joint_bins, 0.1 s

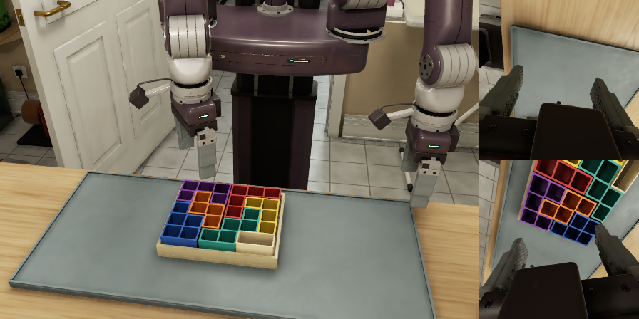R joints -15 24 27 101 0 29 -110, 419 -95 171, 0 0 -100, 83 56 0, 94. L joints 18 25 31 101 2 22 71, 399 296 139, 0 -1 -100, 100 1 0, 94. Torso joints 834. Base. Camera 1099 91 650, -81 -13 -57, -15 99 -1

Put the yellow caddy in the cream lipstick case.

done
